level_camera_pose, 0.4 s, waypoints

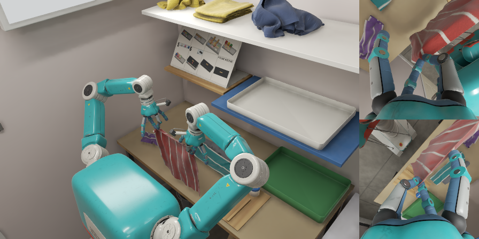R -14 827 898, -13 98 15, 73 -1 68, 0, tips 0 -5 125, 75 0 122, 0 3 127, -75 0 122. L -184 825 1080, 13 98 -13, 73 -18 -66, 0, tips 0 18 122, 75 0 122, 0 6 122, -75 0 122. Base. Camera 1153, -5 59 80, 100 8 0
R496707475487598515573499568000t500500500i500500500m500500500r500500500 L454706520513598487573482434000t500500500i500500500m500500500r500500500 B500500500

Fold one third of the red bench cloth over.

R495710475487598514573500568000t500521486i501500500m500468478 L452709521511599488572484433000t500485492m500519485r499500500
